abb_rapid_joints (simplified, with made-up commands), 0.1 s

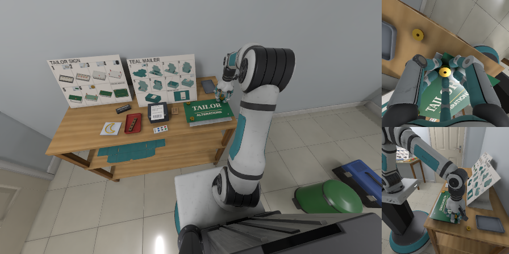R joints 17 29 91 0 60 -170, 610 -166 869, 0 0 -100, -90 44 0, 36, tips 0 -26 146, 25 -8 147, 15 21 146, -15 21 147, -25 -8 146. Torso joints 533. Base. Head -11 55. Camera 13 172 1468, 56 -11 -82, -20 -98 0
MoveAbsJ [16.9,28.9,91.2,0.0,60.0,-170.5], v10, fine, tool0;
g_MoveTo 35.5;
Set_thumb [0.0,-25.7,146.3];
Set_index [24.5,-7.8,146.6];
Set_middle [15.3,20.9,146.5];
Set_ring [-14.9,20.9,146.6];
Set_little [-24.8,-8.0,146.3];
Set_torso [532.7];
Set_base [0.0,0.0,0.0];
Set_head [-11.5,55.2];

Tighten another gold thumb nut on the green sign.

MoveAbsJ [16.9,28.9,91.2,0.1,60.0,-170.4], v10, fine, tool0;
g_MoveTo 32.8;
Set_thumb [0.0,-23.7,146.3];
Set_index [22.5,-6.8,146.6];
Set_middle [14.3,18.9,146.5];
Set_ring [-13.9,18.9,146.6];
Set_little [-22.8,-7.0,146.3];
